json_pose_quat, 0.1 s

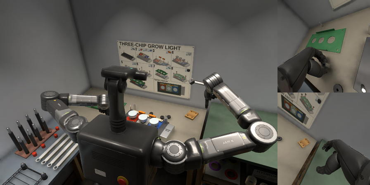R 539 -294 233, 0 0 -100, 100 -2 0, 66, tips 15 6 124, 24 87 126, 6 87 126, -10 40 66, -21 39 60. L 447 352 41, 0 0 -100, -72 -69 0, 14, tips 15 -31 124, 24 -61 125, 7 -59 126, -10 -40 66, -21 -39 59. Base. Camera -409 -324 896, 76 37 -54, 39 -92 -7
{"right": {"position": [0.539, -0.294, 0.233], "rotation": [0.001, 0.716, 0.698, 0.001], "gripper": 0.066, "thumb": [0.015, 0.006, 0.124], "index": [0.024, 0.087, 0.126], "middle": [0.006, 0.087, 0.126], "ring": [-0.010, 0.040, 0.066], "little": [-0.021, 0.039, 0.060]}, "left": {"position": [0.447, 0.352, 0.041], "rotation": [0.002, 0.920, -0.392, 0.001], "gripper": 0.014, "thumb": [0.015, -0.031, 0.124], "index": [0.024, -0.061, 0.125], "middle": [0.007, -0.059, 0.126], "ring": [-0.010, -0.040, 0.066], "little": [-0.021, -0.039, 0.059]}, "base": [0.000, 0.000, 0.000]}

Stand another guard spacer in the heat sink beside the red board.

{"right": {"ring": [-0.010, 0.040, 0.065]}, "left": {"gripper": 0.011, "thumb": [0.015, -0.030, 0.124], "index": [0.024, -0.057, 0.125], "middle": [0.006, -0.059, 0.126], "ring": [-0.010, -0.040, 0.065]}}
